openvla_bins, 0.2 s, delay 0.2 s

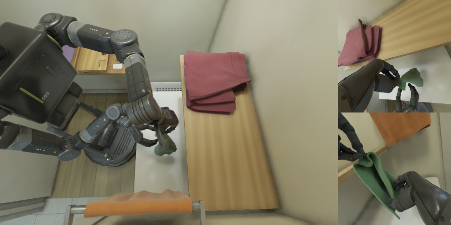R -62 111 761, 89 14 43, 6 90 -43, 30, tips 15 24 124, 21 69 125, 4 69 125, -13 70 122, -28 72 110. L -23 71 626, -27 47 84, -86 27 -43, 0, tips 15 -45 123, 26 -57 126, 5 -46 121, -10 -43 56, -22 -42 51. Base. Camera 987, 3 -39 -92

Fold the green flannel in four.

129 131 137 128 128 128 81 128 128 128 128 128 128 128 128 128 128 128 128 128 128 128 128 128 128 128 128 128 0 128 128 128 128 128 128 128 128 128 128 128 128 128 128 128 128 128 128
